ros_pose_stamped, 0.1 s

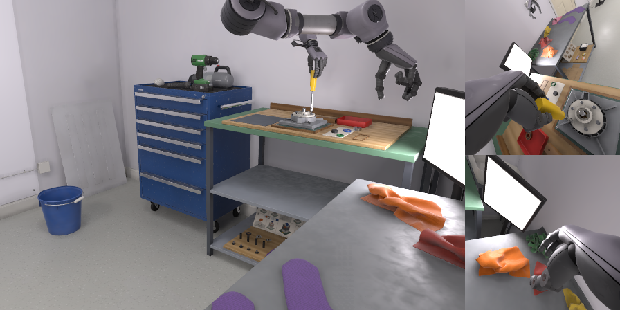R 380 -400 1120, 0 0 -100, 98 -18 0, 53, tips 15 13 124, 24 81 125, 5 81 126, -11 40 66, -27 38 59. L 470 427 1109, 4 2 -100, -19 98 1, 19, tips 16 -27 124, 22 -63 126, 5 -59 125, -12 -43 56, -28 -40 51. Base. Camera -215 -1330 1243, 15 95 -29, 99 -16 1
right_pose: {position: {x: 0.3805, y: -0.3999, z: 1.1202}, orientation: {x: -0.766, y: -0.642, z: -0.001, w: 0.001}}
right_gripper: {position: 0.0526}
right_thumb: {thumb_x: 0.0148, thumb_y: 0.0132, thumb_z: 0.1243}
right_index: {index_x: 0.0236, index_y: 0.0807, index_z: 0.1253}
right_middle: {middle_x: 0.0050, middle_y: 0.0809, middle_z: 0.1257}
right_ring: {ring_x: -0.0113, ring_y: 0.0397, ring_z: 0.0660}
right_little: {little_x: -0.0271, little_y: 0.0378, little_z: 0.0591}
left_pose: {position: {x: 0.4702, y: 0.4275, z: 1.1093}, orientation: {x: -0.097, y: 0.995, z: 0.007, w: 0.021}}
left_gripper: {position: 0.0186}
left_thumb: {thumb_x: 0.0155, thumb_y: -0.0275, thumb_z: 0.1243}
left_index: {index_x: 0.0219, index_y: -0.0632, index_z: 0.1257}
left_middle: {middle_x: 0.0050, middle_y: -0.0591, middle_z: 0.1247}
left_ring: {ring_x: -0.0118, ring_y: -0.0427, ring_z: 0.0556}
left_little: {little_x: -0.0277, little_y: -0.0400, little_z: 0.0508}
base: {forward: 0.0000, left: 0.0000, turn_left: 0.000}

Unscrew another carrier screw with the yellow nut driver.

right_pose: {position: {x: 0.3798, y: -0.4006, z: 1.1206}, orientation: {x: -0.767, y: -0.642, z: 0.000, w: 0.001}}
right_gripper: {position: 0.0529}
right_thumb: {thumb_x: 0.0154, thumb_y: 0.0125, thumb_z: 0.1241}
right_index: {index_x: 0.0238, index_y: 0.0812, index_z: 0.1253}
right_middle: {middle_x: 0.0050, middle_y: 0.0807, middle_z: 0.1257}
right_ring: {ring_x: -0.0114, ring_y: 0.0397, ring_z: 0.0661}
right_little: {little_x: -0.0271, little_y: 0.0378, little_z: 0.0592}
left_pose: {position: {x: 0.4687, y: 0.4253, z: 1.1063}, orientation: {x: -0.355, y: 0.934, z: 0.008, w: 0.023}}
left_gripper: {position: 0.0037}
left_thumb: {thumb_x: 0.0203, thumb_y: -0.0654, thumb_z: 0.1073}
left_index: {index_x: 0.0199, index_y: -0.0366, index_z: 0.1138}
left_middle: {middle_x: 0.0050, middle_y: -0.0481, middle_z: 0.1197}
left_ring: {ring_x: -0.0116, ring_y: -0.0423, ring_z: 0.0559}
left_little: {little_x: -0.0274, little_y: -0.0397, little_z: 0.0511}
base: {forward: 0.0001, left: 0.0000, turn_left: 0.000}
